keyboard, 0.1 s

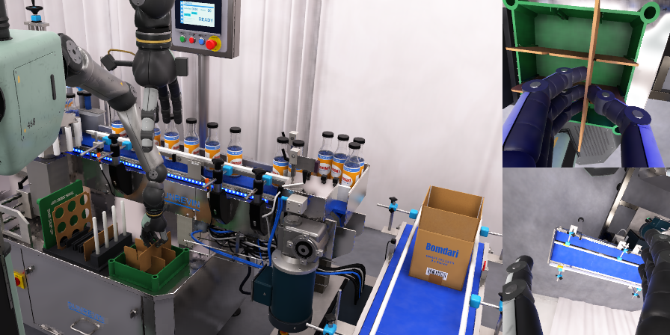R -160 307 857, 0 100 0, 6 0 100, 126, tips 0 -75 145, 23 74 147, 0 74 147, -23 74 147. L -319 1020 1575, -5 98 20, 90 13 -42, 0, tips 0 8 144, 23 -6 146, 0 -7 146, -23 -7 146. Base. Camera 1146, 2 40 91, 100 -4 0

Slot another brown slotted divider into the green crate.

L> f11 w1
